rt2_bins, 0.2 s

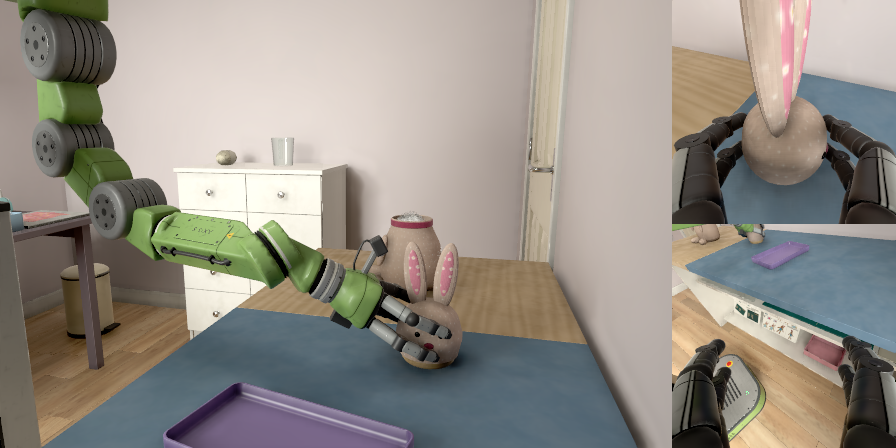R 303 -357 81, 51 64 -58, 76 -65 -5, 126, tips 18 -74 147, 18 74 147, -18 74 147, -18 -74 147. L 689 327 47, 72 51 -47, 58 -81 0, 81, tips 18 49 147, 18 -48 147, -18 -50 147, -18 51 147. Base. Camera 928 -317 334, -51 84 -19, 85 52 -1

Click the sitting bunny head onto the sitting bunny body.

0 128 128 128 128 128 128 0 128 128 128 128 128 128 128 128 128 128 128 128 128 128 128 128 128 128 128 128 111 125 128 150 119 128 151 120 128 104 119 128 128 128
